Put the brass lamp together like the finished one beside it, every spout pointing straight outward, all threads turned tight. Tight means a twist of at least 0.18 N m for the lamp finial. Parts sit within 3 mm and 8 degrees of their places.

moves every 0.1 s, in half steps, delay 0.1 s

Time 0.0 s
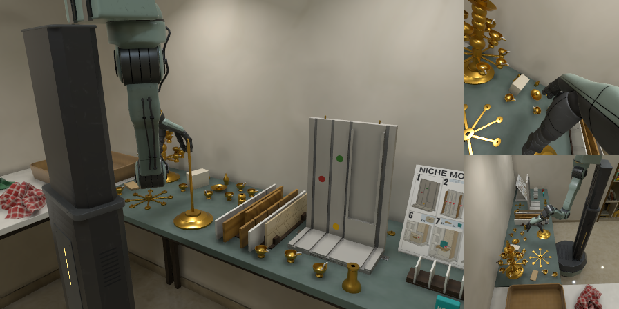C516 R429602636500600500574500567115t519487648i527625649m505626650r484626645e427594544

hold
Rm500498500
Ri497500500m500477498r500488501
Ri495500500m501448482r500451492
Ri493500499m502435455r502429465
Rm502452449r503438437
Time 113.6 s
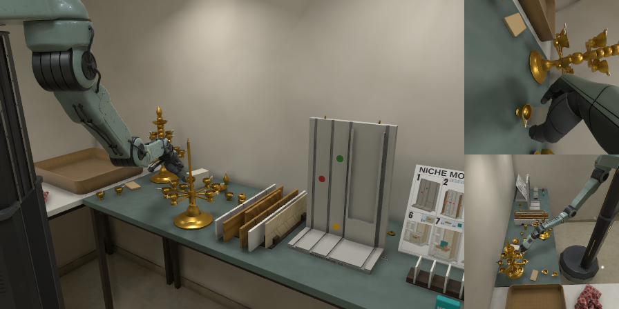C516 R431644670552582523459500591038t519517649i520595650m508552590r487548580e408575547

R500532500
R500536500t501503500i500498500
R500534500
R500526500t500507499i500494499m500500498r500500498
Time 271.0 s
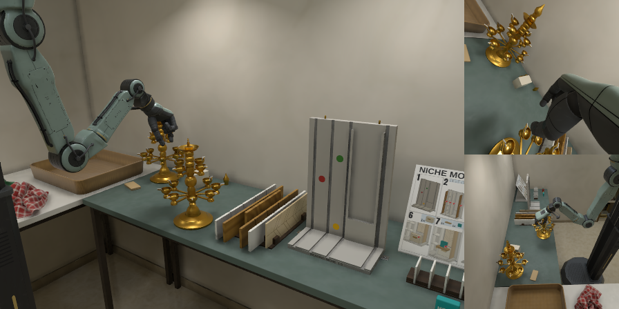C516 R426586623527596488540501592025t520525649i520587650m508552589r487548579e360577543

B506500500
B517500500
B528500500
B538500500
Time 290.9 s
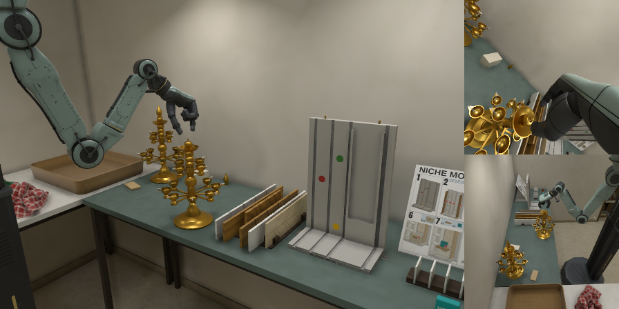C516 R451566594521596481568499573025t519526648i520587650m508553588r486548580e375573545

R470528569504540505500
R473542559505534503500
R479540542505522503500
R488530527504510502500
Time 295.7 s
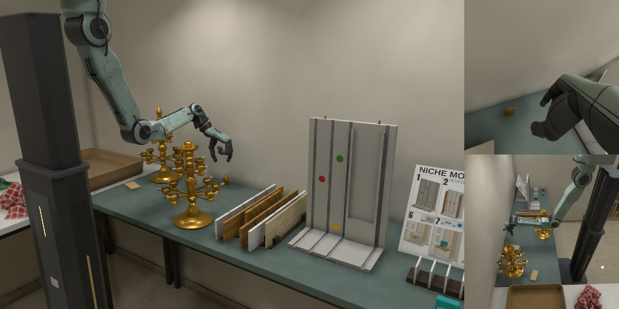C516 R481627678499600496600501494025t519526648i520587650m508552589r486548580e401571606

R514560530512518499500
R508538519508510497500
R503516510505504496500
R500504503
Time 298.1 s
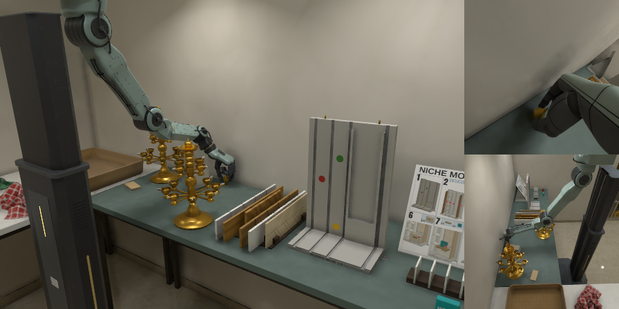C516 R484654688500600504598501482012t519534648i521577650m508552585r487548575e410562621

R495484494m500500496r500500497
R491468489t502516496m500500496r500501497
R489452483
R485436478499498498500m500500496r500501497
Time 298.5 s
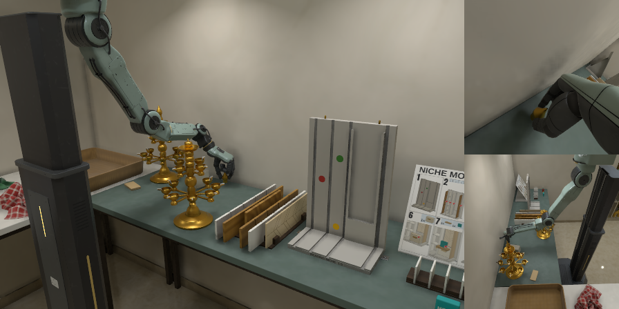C516 R483647686500600504598500482012t519534649i521577650m508552580r486549571e406566616

R485424478497494500500
R487416480496492501500m500501497r500501497
R490404480496488501500
R490392480496484501500
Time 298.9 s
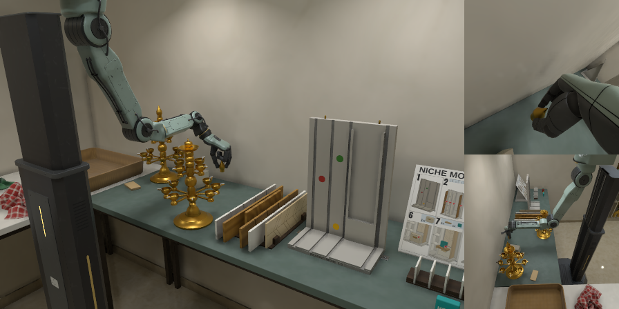C516 R480632682500600502599500487012t519534649i521577650m508553577r486550569e402570609

R491384482496482501500t503516496m500501499r500502499
R492380483498478501500
R494380482501476502500
R494380482504476502500
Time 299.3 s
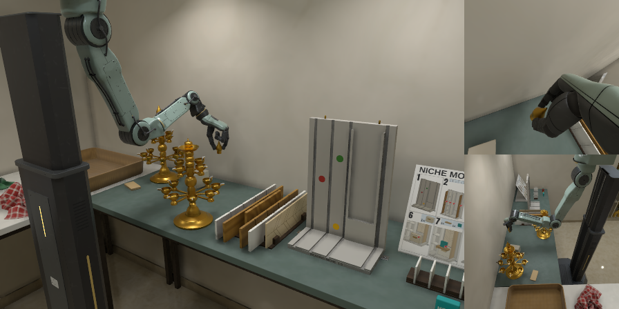C516 R478606678500600501600500502013t520533649i521576650m508554576r486552567e400572604

R494388482504476502500
R493400485504478502500
R496422488504484502500
R497446492
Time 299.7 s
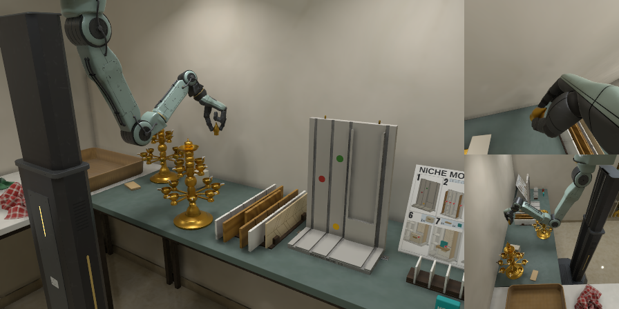C516 R476583674499600505598500519013t520533649i521576650m508554576r486552567e402572604

R498470497500496500500
R500488500500498500500
hold
hold
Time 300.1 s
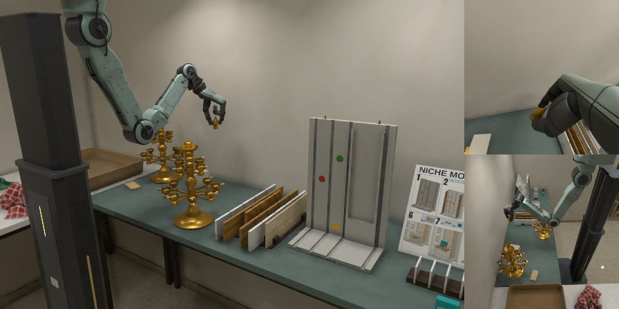C516 R475577673499600506598500522013t520533649i521576650m508554576r486552567e404571605

hold
B495500500
B487500500
B479500500
B472500501
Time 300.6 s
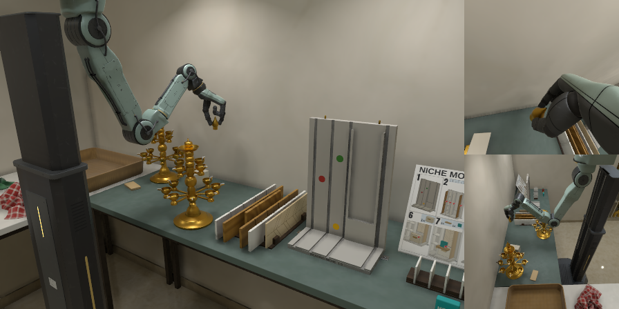C516 R474578671498600505598500521013t520533649i521576650m508554576r486552567e401571601

B464500502
B457500502
B452500501
B447500501
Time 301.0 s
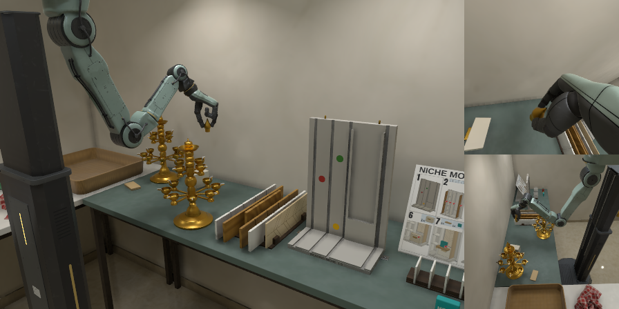C516 R465578659499600505598500521013t520533649i521576650m508554576r486552567e394571591

B443500501
B440500500
B439500500
B439500500
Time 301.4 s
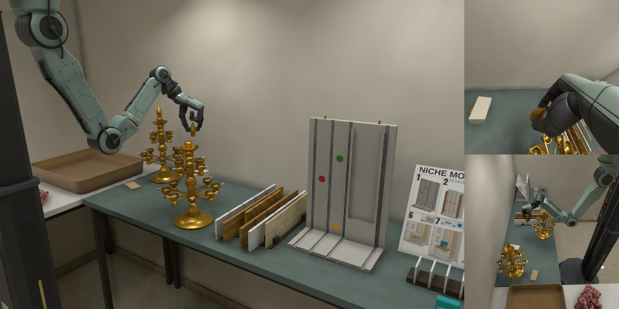C516 R450578639499600505598500521013t520533649i521576650m508554576r486552567e379571570

B439500500
B441500500
B444500500
B449500499
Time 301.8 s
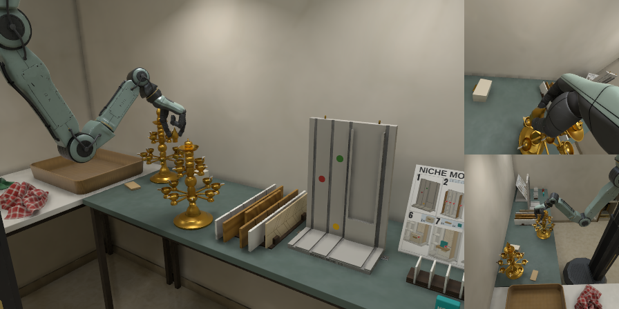C516 R433577614499600506598500521013t520533649i521576650m508554576r486552567e359571544

B454500499
B459500500
B466500500
B473500500
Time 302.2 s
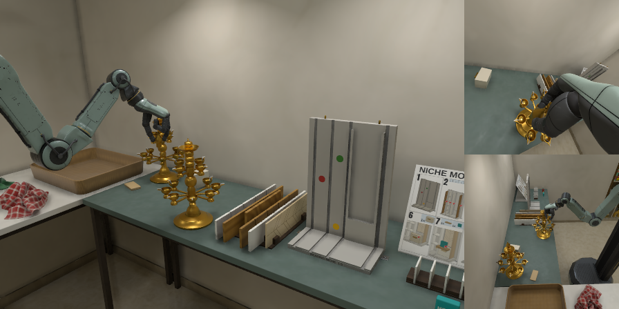C516 R422577600499600506598500521013t520533649i521576650m508554576r486552567e351571532

B481500500
B489500500
hold
hold
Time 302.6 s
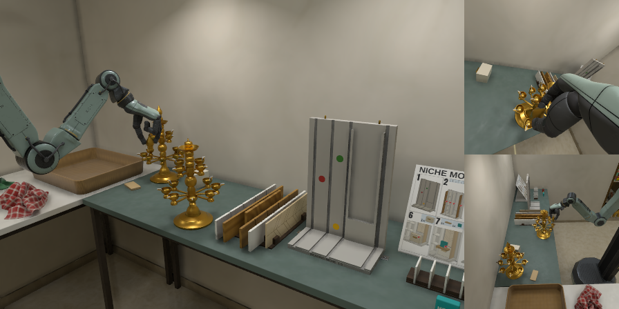C516 R416577592499600506598500521013t520533649i521576650m508554576r486552567e345571524

hold
hold
hold
hold
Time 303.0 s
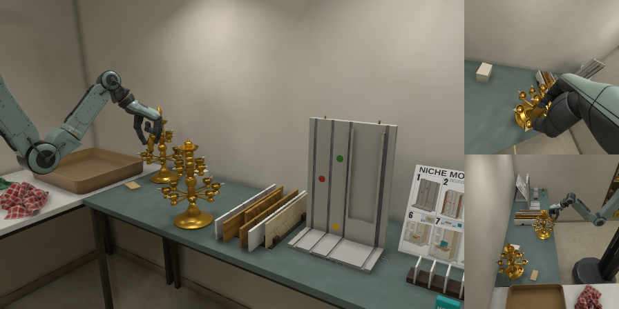C516 R417578593499600505598500521013t520533649i521576650m508554576r486552567e345571525

hold
hold
R511490491500498500500
R524478481500496500500
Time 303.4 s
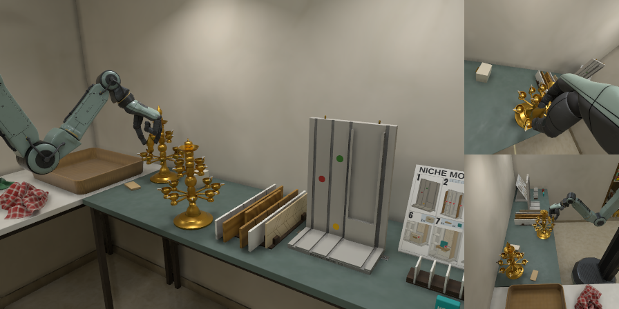C516 R417578593499600506598500521013t520533649i521576650m508554576r486552567e345571524

R543460477498490501500
R562446479497486502500
R588448489496484501500
R607460497497486500500
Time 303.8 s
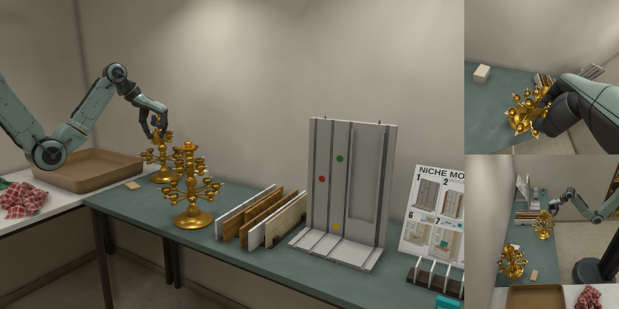C516 R426569588497600504596501528013t520533649i521576650m508554576r486552567e353568527

R606478506500492500500t502517496i501485496
R593494511
R567506511
R541508511502502499500
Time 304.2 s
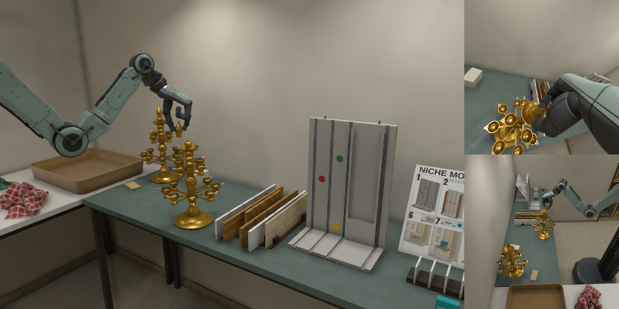C516 R448564588496600503594503535012t520534649i520577650m508554576r486552567e369559531

R518506506
hold
hold
hold
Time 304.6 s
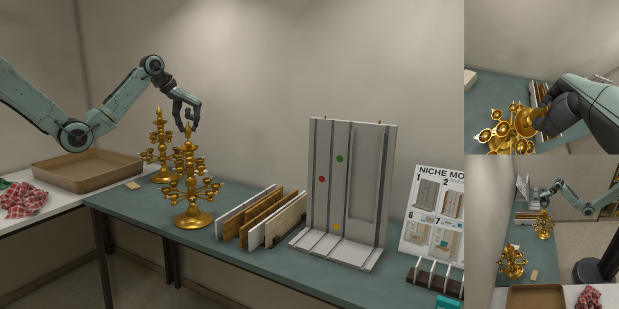C516 R454566590496600503594502534012t521534649i520577651m508554576r486552567e372557531

R500500500
hold
hold
R501500502
hold
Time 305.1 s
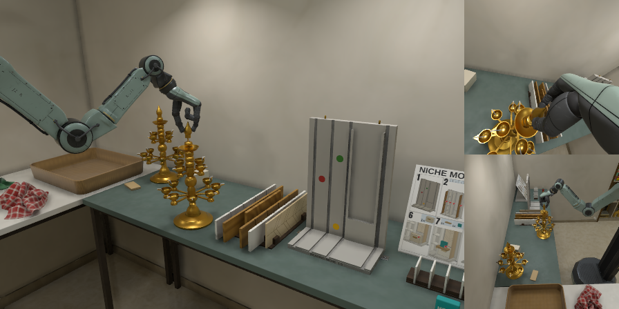C516 R454566590497600503594502534012t521534649i520577651m508554576r486552567e372557531

hold
hold
R499500498502500499500t503526492i505474491m500500501r500499501
R498504497505500493500t504538484i507462483
R496508495507500492500t504539483i507461482
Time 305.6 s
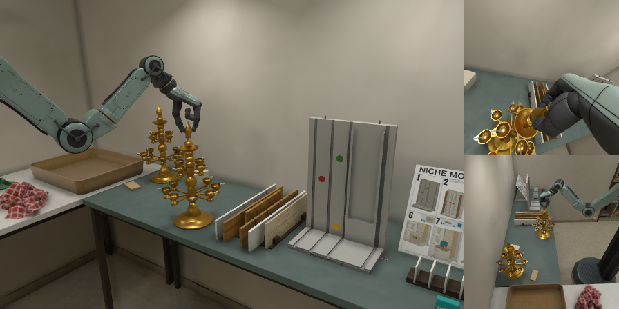C516 R454566590497600504594501534012t521535649i521577651m508554576r486552567e372557531

R496510495t504540483i506460481
R498512497502500499500m500500499r500500499
R499516498t505538484
R501500502
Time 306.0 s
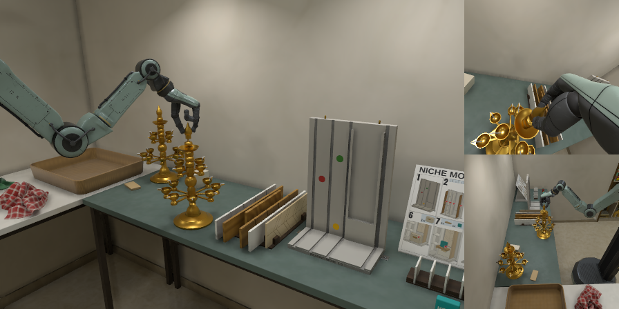C516 R454567589501600507594496534011t520536648i522577651m508554577r486551568e369560529

hold
R501502502
hold
hold
